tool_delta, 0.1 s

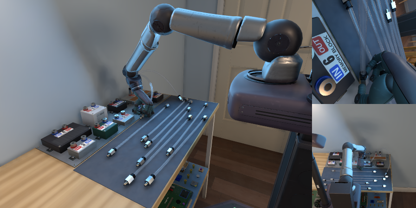R -84 444 845, -30 91 -28, 94 23 -25, 11, tips 18 28 106, 18 65 108, 6 43 74, -10 40 66, -22 39 59. Base. Camera 451, -1 40 91, 100 3 0

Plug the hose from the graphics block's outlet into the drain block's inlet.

R501499501501498500496t500501500i500495500m500500500l500500499
